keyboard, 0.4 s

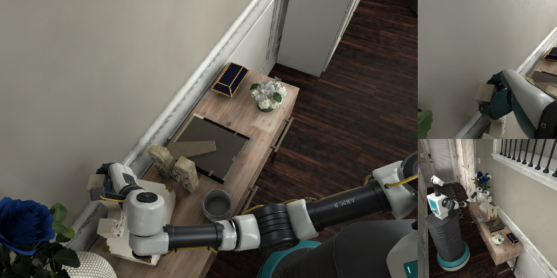R -329 671 273, -81 59 0, 0 0 100, 38, tips 14 20 124, 20 72 125, 4 73 126, -12 73 122, -28 67 109. Base. Camera 1798, -5 86 52, 100 6 0

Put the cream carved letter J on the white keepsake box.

> d1 f39 s9 e8 x14
